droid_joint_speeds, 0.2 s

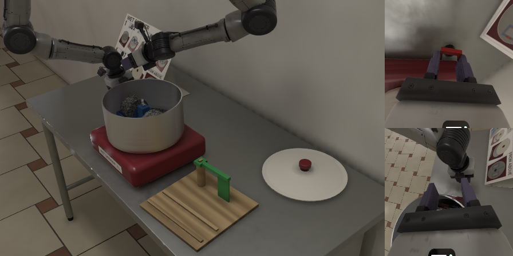R joints 36 33 -113 115 -31 -26 -113, 186 27 303, 15 84 -52, 97 -21 -6, 50. L joints -8 19 -42 87 11 -57 105, 255 120 110, 13 -16 -98, 89 -42 19, 36. Torso joints 651. Base. Camera -1054 -811 987, 75 37 -55, 42 -91 -4

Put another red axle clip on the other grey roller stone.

[0.24, 0.11, 0.17, -0.24, -0.09, 1.12, 0.13, 0.47, 0.02, 0.25, -0.29, 0.42, -0.16, 0.00, -0.23, 1.00, 0.003, 0.000, 0.000, 0.00]
